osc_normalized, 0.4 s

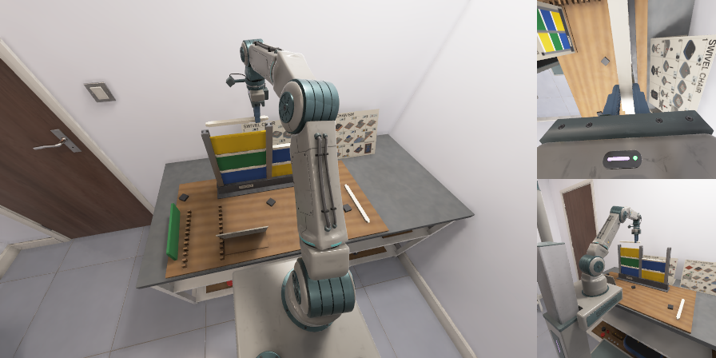R 666 49 462, -1 0 -100, 100 0 -1, 19. Base. Head -11 49. Camera 0 135 855, 64 -13 -76, -20 -98 0

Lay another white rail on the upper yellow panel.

[0.022, 0.019, -0.061, 0.000, 0.000, 0.000, 0.99, 0.000, 0.000, 0.000, 0.000, 0.000]
